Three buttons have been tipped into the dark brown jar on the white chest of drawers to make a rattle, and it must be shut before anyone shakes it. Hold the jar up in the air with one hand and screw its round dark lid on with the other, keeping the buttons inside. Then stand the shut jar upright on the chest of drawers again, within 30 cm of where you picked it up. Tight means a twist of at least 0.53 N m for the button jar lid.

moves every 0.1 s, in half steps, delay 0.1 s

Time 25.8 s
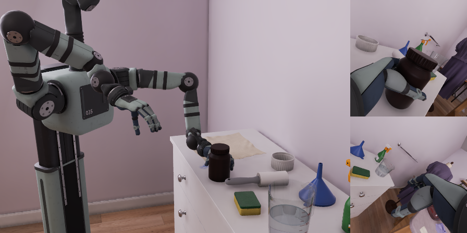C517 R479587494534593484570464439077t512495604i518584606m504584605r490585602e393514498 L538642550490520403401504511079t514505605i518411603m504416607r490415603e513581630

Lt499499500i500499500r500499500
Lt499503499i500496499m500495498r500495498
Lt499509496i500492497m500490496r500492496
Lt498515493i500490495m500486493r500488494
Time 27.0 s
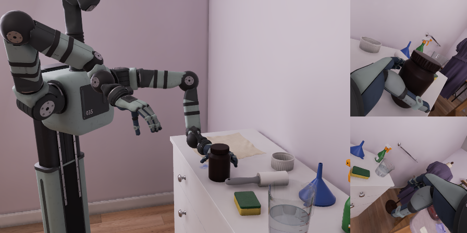C517 R479587494534593484570464439077t512495604i518584606m504584605r490585602e393514499 L540639558490521403401504511081t513522597i518400597m503400598r490399595e513579635

L505464572
L504458568
L502458557
L499466540
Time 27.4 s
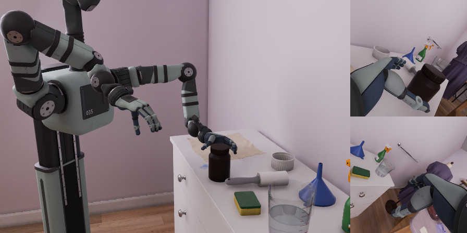C517 R479587494534593484570464439077t512495604i518584606m504584605r490585602e393514499 L541632571490520403401504511081t513522597i518400597m503400598r489399595e511570647

L499474525
L500484514
L497492506
hold
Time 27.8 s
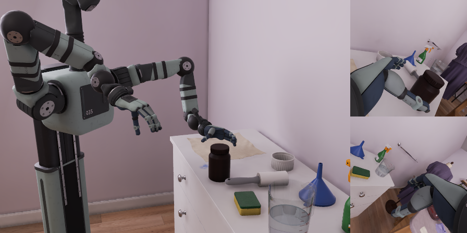C517 R479587494534593484570464439077t512495604i518584606m504584605r490585602e393514498 L541628575490520403401504511081t513522597i518400597m503400598r489399595e509566650

hold
hold
hold
hold
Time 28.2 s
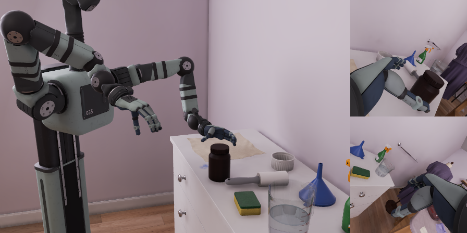C517 R479587494534593484570464439077t512495604i518584606m504584605r490585602e393514498 L541628575490520403401504511081t513522597i518400597m503400598r489399595e509567650

hold
hold
hold
hold
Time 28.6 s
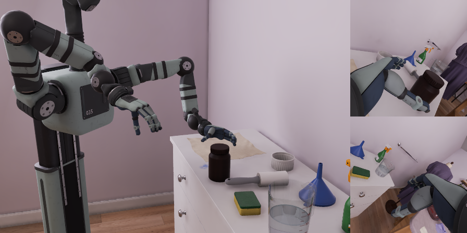C517 R479587494534593484570464439077t512495604i518584606m504584605r490585602e393514498 L541628575490520403401504511081t513522597i518400597m503400598r489399595e509567650

done
